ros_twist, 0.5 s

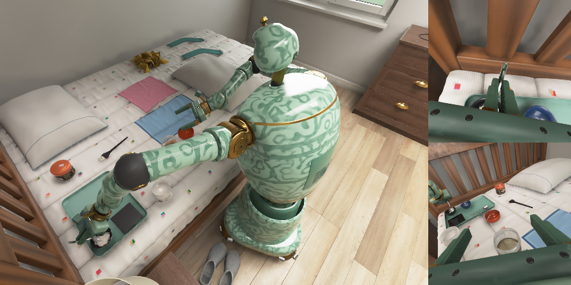R 502 213 211, 35 88 -32, 93 -37 0, 110. L 320 793 98, 1 77 -64, 100 -1 -1, 7. Base. Camera -158 587 923, 48 -44 -76, -65 -76 2

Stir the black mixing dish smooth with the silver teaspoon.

right_twist: {linear: {x: 0.000, y: 0.000, z: 0.000}, angular: {x: 0.00, y: 0.00, z: 0.00}}
right_gripper: {position: 0.110}
left_twist: {linear: {x: -0.021, y: -0.004, z: -0.015}, angular: {x: -0.27, y: -0.01, z: -0.03}}
left_gripper: {position: 0.000}
cmd_vel: {linear: {x: 0.000, y: 0.000}, angular: {z: 0.000}}
